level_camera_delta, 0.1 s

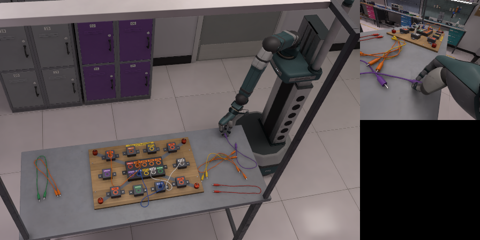R 457 1833 1417, 14 87 -46, -96 0 -29, 1, tips 17 35 124, 16 58 125, 7 45 64. Base. Camera 1846, 8 77 63, 100 -10 0

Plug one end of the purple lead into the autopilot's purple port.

R494500497513487505499t499505498i501497499m500500500 B500500500
